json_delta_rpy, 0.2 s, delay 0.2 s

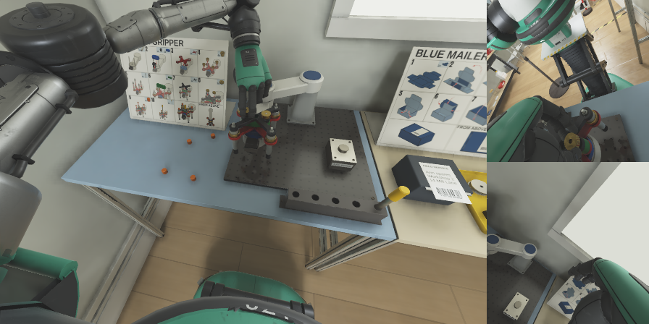R 477 -212 498, 0 -1 -100, 100 0 0, 96, tips 15 -12 123, 21 106 124, 4 106 125, -13 107 122, -28 104 102. L 521 92 192, 0 0 -100, 93 35 0, 16, tips 16 -29 124, 25 -61 125, 6 -60 125, -10 -43 56, -22 -42 51. Base. Head 11 45. Camera 138 16 481, 59 14 -80, 19 -98 -3

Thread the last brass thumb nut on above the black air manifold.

{"left": {"position": {"x": -0.4, "y": 0.9, "z": 1.0}, "rotation": {"roll": -0.1, "pitch": 0.0, "yaw": 8.8}, "grip": 0.18, "thumb": {"thumb_x": 1.4, "thumb_y": 9.1, "thumb_z": 2.0}, "index": {"index_x": 1.6, "index_y": -6.3, "index_z": 0.9}, "middle": {"middle_x": 0.0, "middle_y": -5.0, "middle_z": 1.0}}}
